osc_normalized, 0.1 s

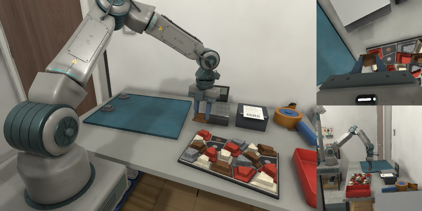R 506 -283 93, -1 0 -100, -29 -96 0, 37. Base. Camera -179 -363 455, 84 33 -43, 36 -93 -1

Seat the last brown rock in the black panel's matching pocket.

[-0.038, -0.127, -0.028, 0.004, 0.004, 0.036, 0.99, 0.000, 0.000, 0.000]
